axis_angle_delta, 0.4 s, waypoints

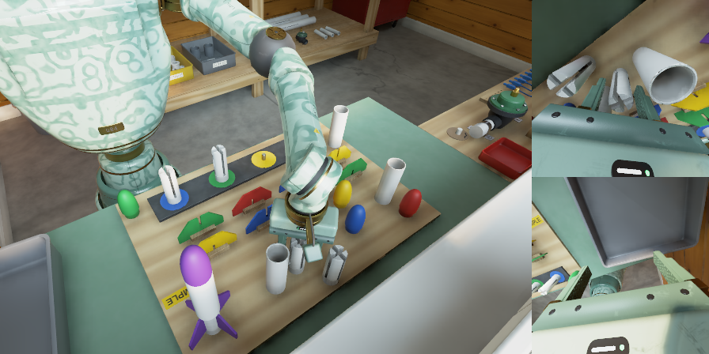R 478 -254 249, 0 0 -100, 0 -100 0, 110. L 636 272 77, -1 0 -100, -60 -80 0, 51. Base. Camera 910 68 620, -63 30 -71, 43 90 1

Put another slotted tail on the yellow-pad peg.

right position: 0.1 0.0 -0.1; rotation: 0.70 -0.68 -0.22 0.1
left position: 0.0 0.0 0.0; gripper: 2.3
base: 0.0 0.0 0.0
